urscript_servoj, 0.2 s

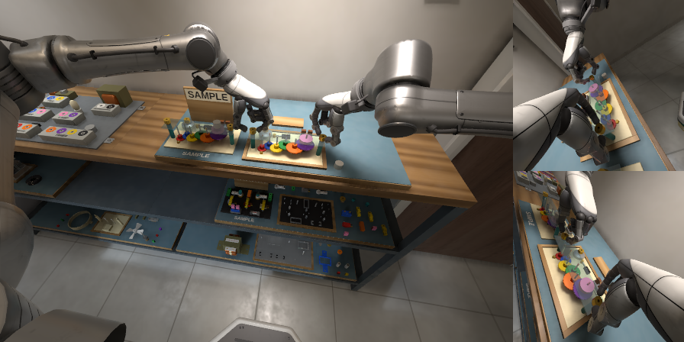R joints 83 62 -74 128 64 -61 57, 598 -89 948, 0 0 -100, 82 57 0, 10, tips 17 32 122, 19 69 123, 7 48 68, -11 46 61. L joints 83 62 -69 113 106 -56 -14, 601 102 946, -1 2 -100, -18 98 2, 11, tips 16 -31 123, 18 -70 124, 7 -47 80, -11 -43 72. Torso joints 598. Base. Camera 134 13 1296, 67 11 -74, 16 -99 0
servoj([1.4426, 1.0891, -1.2986, 2.2314, 1.1117, -1.0696, 0.9960]) # right
rq_move(230) # right
set_thumb([0.017, 0.032, 0.122]) # right
set_index([0.019, 0.069, 0.123]) # right
set_middle([0.007, 0.048, 0.068]) # right
set_ring([-0.011, 0.046, 0.061]) # right
servoj([1.4541, 1.0816, -1.2103, 1.9699, 1.8527, -0.9717, -0.2407]) # left
rq_move(227) # left
set_thumb([0.016, -0.031, 0.123]) # left
set_index([0.018, -0.070, 0.124]) # left
set_middle([0.007, -0.047, 0.080]) # left
set_ring([-0.011, -0.043, 0.072]) # left
set_torso([0.598])
set_base([0.000, 0.000, 0.0000])

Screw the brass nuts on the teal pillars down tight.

servoj([1.4468, 1.1080, -1.2900, 2.1831, 1.2686, -0.9509, 0.6924]) # right
rq_move(255) # right
set_thumb([0.018, 0.043, 0.119]) # right
set_index([0.020, 0.059, 0.119]) # right
set_middle([0.007, 0.047, 0.077]) # right
set_ring([-0.011, 0.044, 0.069]) # right
servoj([1.4636, 1.1385, -1.3036, 2.1494, 1.4106, -0.8871, 0.4712]) # left
set_thumb([0.017, -0.031, 0.123]) # left
set_index([0.018, -0.070, 0.123]) # left
set_middle([0.007, -0.047, 0.081]) # left
set_base([0.000, 0.000, 0.0005])
